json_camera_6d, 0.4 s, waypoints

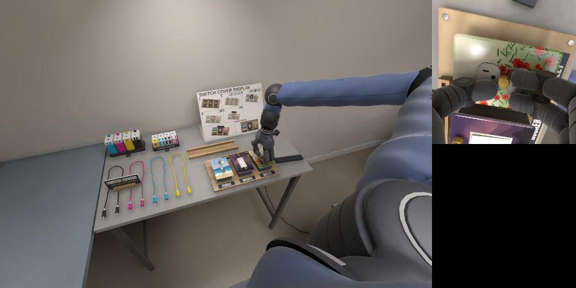R 234 72 965, 0 73 69, 42 62 -66, 13, tips 0 -19 158, 15 17 160, -15 17 160. Base. Head -32 43. Camera 1635, 0 -73 -69
{"arm": {"position": [0.234, 0.072, 0.965], "rotation": [0.908, -0.285, 0.308, 0.419, 0.623, -0.660], "gripper": 0.013, "thumb": [0.000, -0.019, 0.158], "index": [0.015, 0.017, 0.160], "middle": [-0.015, 0.017, 0.160]}, "base": [0.000, 0.000, 0.000], "head": [-0.557, 0.750]}

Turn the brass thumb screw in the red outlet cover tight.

{"arm": {"position": [0.238, 0.074, 0.962], "rotation": [0.350, -0.640, 0.684, 0.937, 0.244, -0.251], "gripper": 0.013, "thumb": [0.000, -0.018, 0.158], "index": [0.015, 0.017, 0.160], "middle": [-0.015, 0.016, 0.160]}, "base": [0.000, 0.000, 0.000], "head": [-0.557, 0.750]}
